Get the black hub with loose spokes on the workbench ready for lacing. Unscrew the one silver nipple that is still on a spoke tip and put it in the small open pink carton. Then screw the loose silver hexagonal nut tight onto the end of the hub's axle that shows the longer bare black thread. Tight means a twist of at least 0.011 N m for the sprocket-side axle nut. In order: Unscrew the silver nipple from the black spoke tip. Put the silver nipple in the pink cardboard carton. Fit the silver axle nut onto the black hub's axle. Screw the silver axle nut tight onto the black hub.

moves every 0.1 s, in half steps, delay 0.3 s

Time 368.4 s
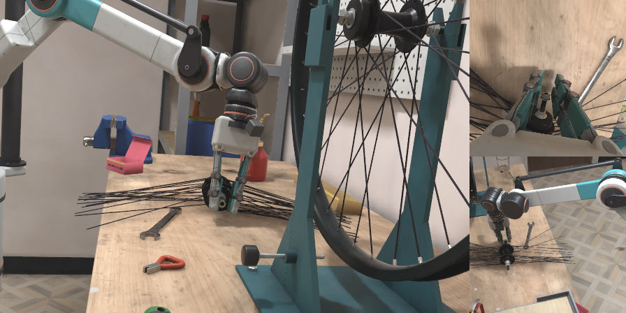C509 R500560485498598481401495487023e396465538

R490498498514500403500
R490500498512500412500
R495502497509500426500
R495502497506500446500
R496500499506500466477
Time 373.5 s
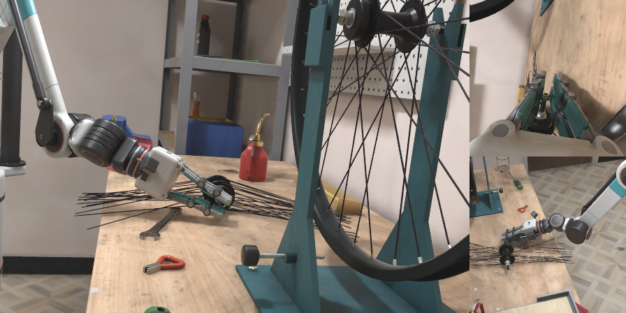C509 R497561484593537492463593495016e378454529

R502492502494500562500
R502492502491500578500
R504492501488500591500
R506492501488502600500
R506494501488502591500
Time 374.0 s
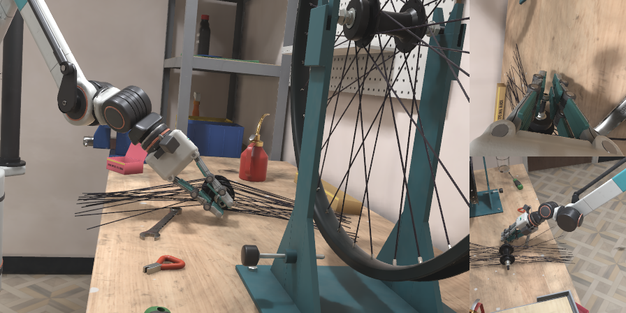C509 R498561485572569491430571491014e373448536

R506496501488502579500
R504496501490502572500
R504498501492500564500
R504500501494500556500
R502500500493500548500
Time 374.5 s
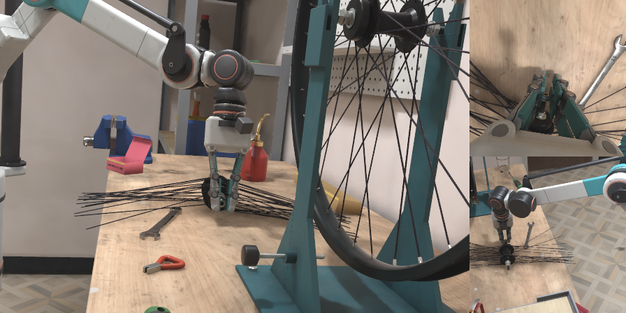C509 R499560485502598481401500488014e391460539

R500500500496500538500
R498500502499502524510
R498500502500500510509
R498498502500500502500
hold
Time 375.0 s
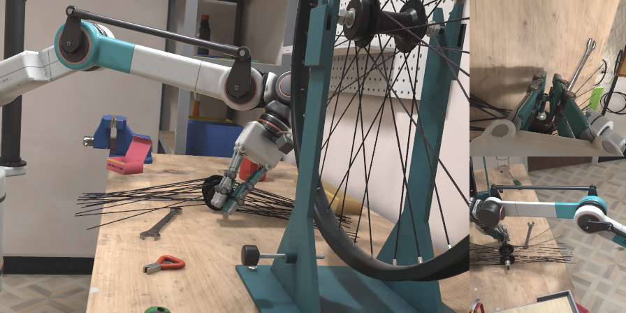C509 R501560485453585475415449489014e413491537

hold
hold
R498498500502500492500
R496498499504500474500
R492494498505500460500
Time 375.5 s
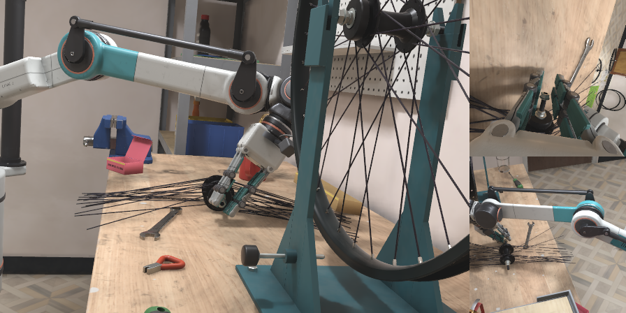C509 R501560485451583475416447490023e415496537

R490492500506500456500
R492494498507500452500
R494496499507500440500
R492496498507500432500
R490494500509500422500
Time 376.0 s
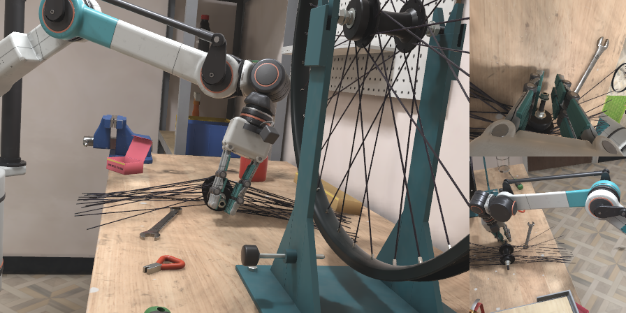C509 R500560485477595478404474488023e404476538

R492498498513500407500
R490500498515500397500
R488500497511500404500
R491500496509500414500
R495500497510500430500
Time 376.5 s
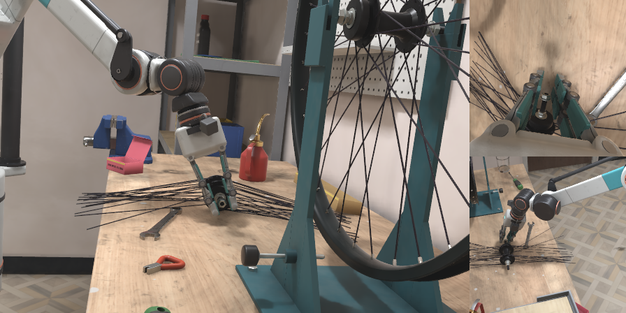C509 R499561485549586487413548489023e378450539

R495500497507500450477
R496500499504500472500
R498500500500500490500
hold
hold
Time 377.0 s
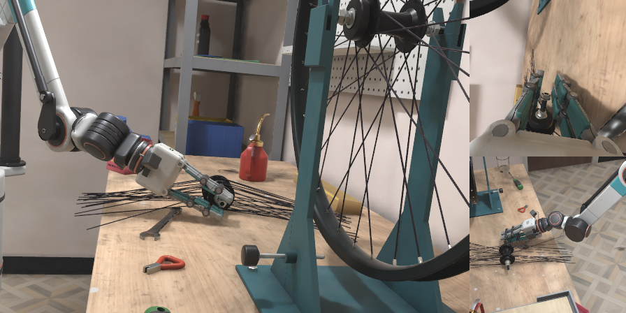C509 R497561484592539492461592496023e377452531

R500496502499498512500
R500494500497498530500
R502494502494500552500
R502492502490500570500
R503492503489500584500
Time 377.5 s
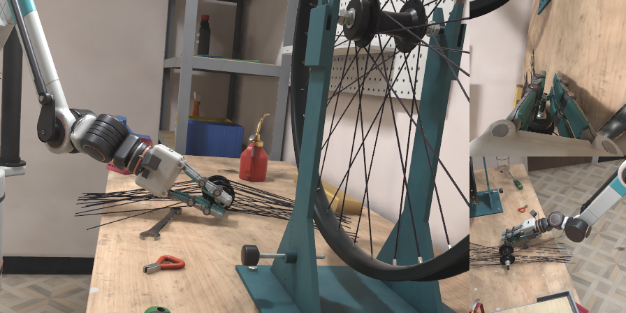C509 R497561484590543492456590495016e377453530

R506494501489502596500
R506494501486502597500
R506494501487502585500
R506496501489502575500
R504498501490502570500
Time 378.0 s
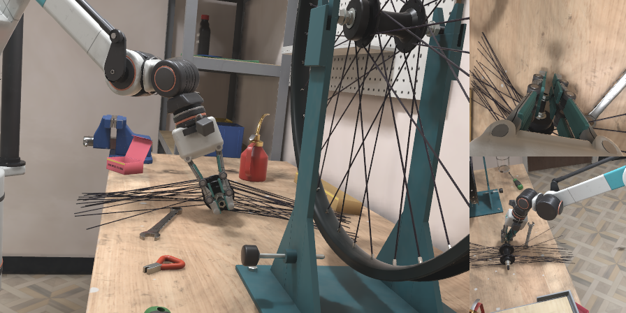C509 R498560485534593486406533488014e377449539

R502498500492500562500
R502498500494500554500
R500500500494502544500
R500500500497500532510
R498500502498500518509
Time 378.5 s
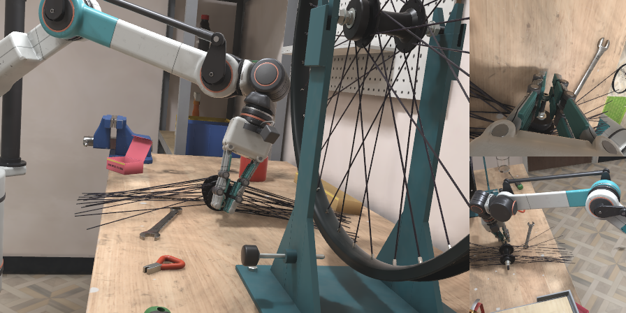C509 R500560485469592477407466488014e404475538

hold
hold
hold
hold
R498496498502500482500
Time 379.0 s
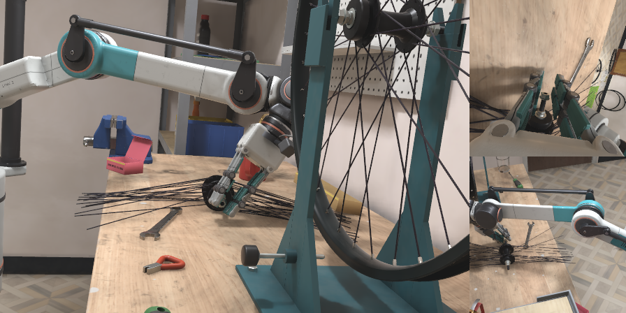C509 R501560485451583475416447489023e415496537

R494496499504500462500
R490492500506502456500
R492494498507502452500
R496496499507500442500
R492496498509498434500
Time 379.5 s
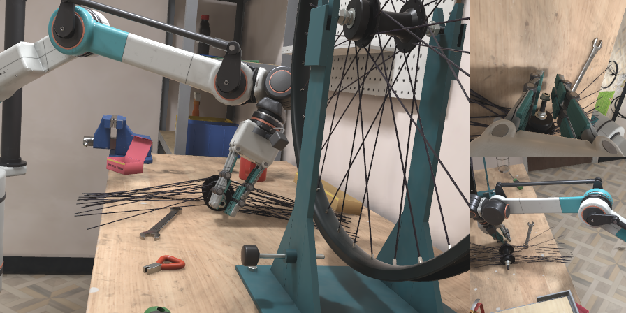C509 R500560485466591477408463489023e409484537

R490494498508500428500
R490498498512500412500
R490500500513498396500
R488498497513500398500
R490500498512500412500
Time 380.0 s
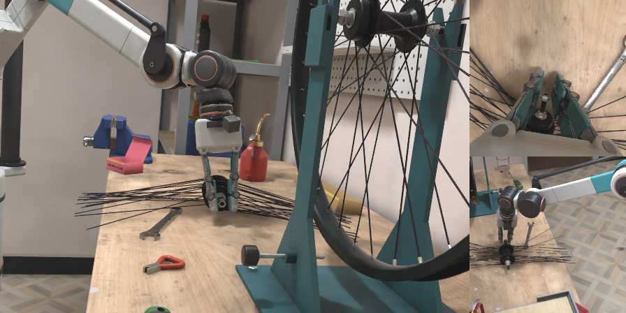C509 R499560485525596484403523488023e385455539

R495502497509500426500
R495500497506502444500
R496500499504500464477
R496500499502500484500
R498498500501500496500
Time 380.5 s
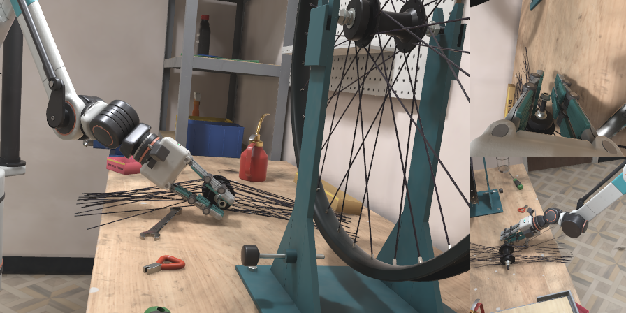C509 R497561485588547491452588494023e375450533

hold
R498496500501500506500
R500494500499500524500
R500494500496498546500
R502492502494500564500
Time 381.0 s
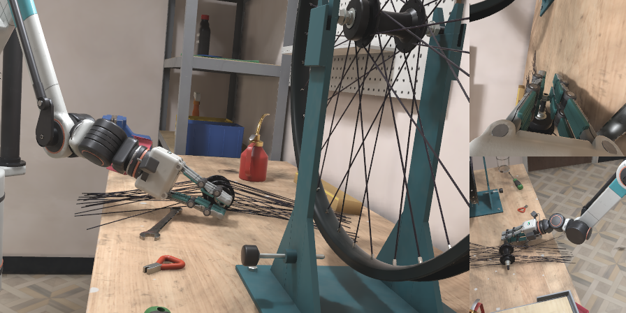C509 R497561485593537491463593495016e378454529

R503492503491500578500
R505494503488500591500
R506492501486502599500
R506494501488502591500
R506496501488502579500
